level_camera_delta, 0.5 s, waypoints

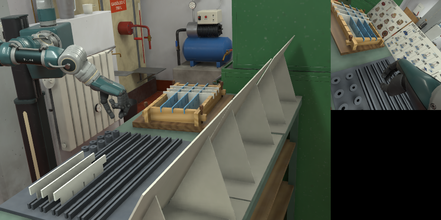R -188 418 1169, 2 100 1, 99 -2 14, 12, tips 15 33 124, 23 60 125, 7 60 125, -10 40 66, -21 39 60. Base. Camera 551, -2 34 94, 100 7 0

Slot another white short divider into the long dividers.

R393505333500555503499t500500500i500500500m500500500r500500499l500500500
